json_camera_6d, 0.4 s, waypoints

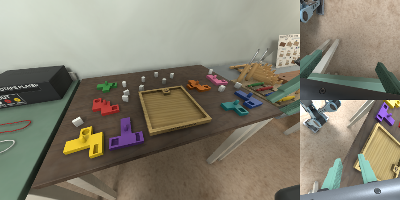R 313 8 237, -55 67 50, -76 -65 5, 33. L -499 303 41, 0 76 64, -99 10 -12, 110. Base. Head -10 40. Camera 372, 0 -76 -65
{"right": {"position": [0.313, 0.008, 0.237], "rotation": [-0.362, 0.352, -0.863, -0.756, -0.653, 0.051], "gripper": 0.033}, "left": {"position": [-0.499, 0.303, 0.041], "rotation": [0.160, 0.636, -0.755, -0.987, 0.104, -0.121], "gripper": 0.110}, "base": [0.000, 0.000, 0.000], "head": [-0.169, 0.705]}

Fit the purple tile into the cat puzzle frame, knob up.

{"right": {"position": [0.148, 0.019, 0.243], "rotation": [-0.314, 0.522, -0.793, -0.939, -0.294, 0.178], "gripper": 0.033}, "left": {"position": [-0.499, 0.304, 0.041], "rotation": [0.160, 0.637, -0.754, -0.987, 0.104, -0.121], "gripper": 0.110}, "base": [0.000, 0.000, 0.000], "head": [-0.169, 0.706]}
